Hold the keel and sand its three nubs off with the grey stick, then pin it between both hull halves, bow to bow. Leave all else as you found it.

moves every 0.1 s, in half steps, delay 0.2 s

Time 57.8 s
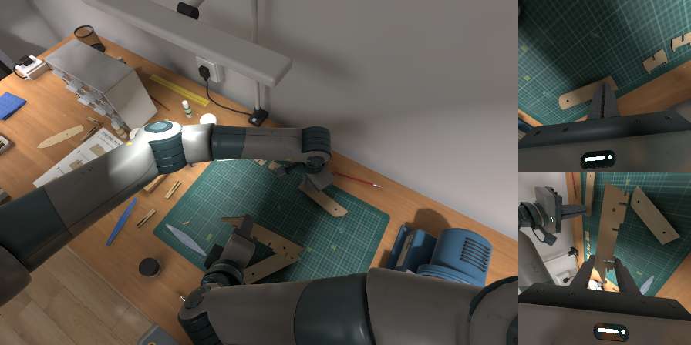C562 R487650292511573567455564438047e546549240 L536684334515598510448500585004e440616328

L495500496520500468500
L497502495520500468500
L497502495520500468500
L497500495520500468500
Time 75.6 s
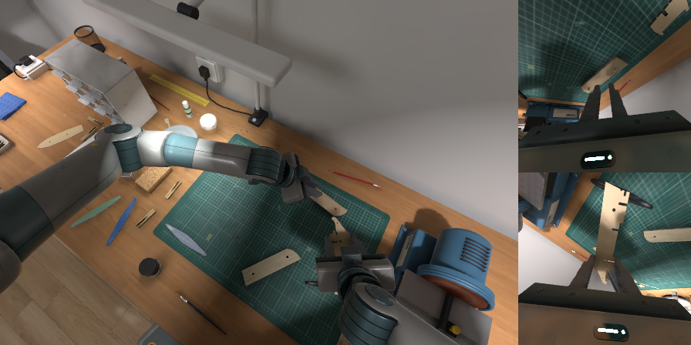C562 R550655285515582555401513508047e587564186 L539675328561578511488496599020e412622333

R581498520504582544500 L457496512505508497500
R571500523504584544500 L459494511504508495500
R563502527505584542500 L458494508504508495500
R552504528505584539500 L459494506504506495500
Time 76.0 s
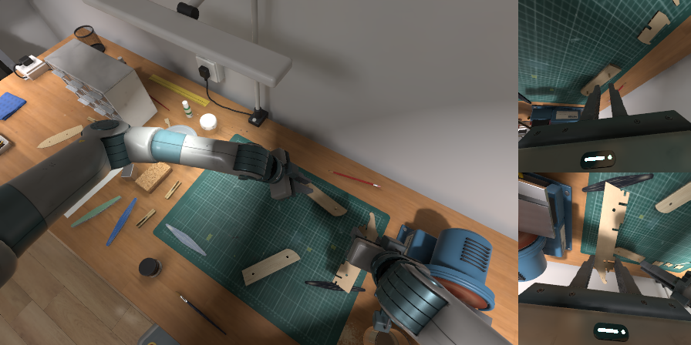C562 R564655288517585549414489550047e587567184 L532675330563577510492493599020e405621335

R544508532506586538500 L459494503505506497500
R531514535506586538500e485532544 L460494502504506498500
R522518537506586535500e481534554 L461494497504508498500
R509524540507586533500e476532563 L461496495504506498500
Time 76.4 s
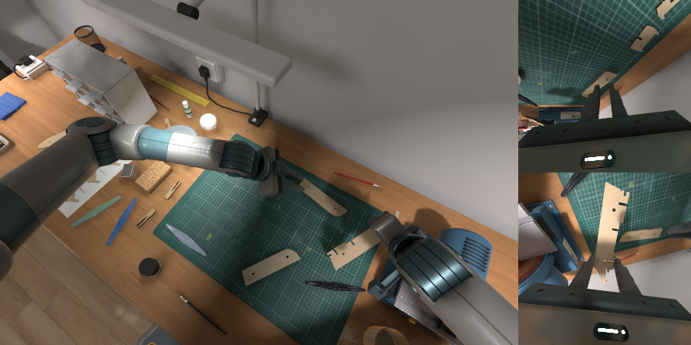C562 R572655292519588543445473579047e587570186 L527674331565576510495492600020e399620335

R494530543506586531500e470544571 L462496493505506497500
R477540548508584529500e465550574 L463496489505506497500
R460550550506582528500e457558581 L466494486505506497500
R442560551509578525500e449564587 L466494481504506498500
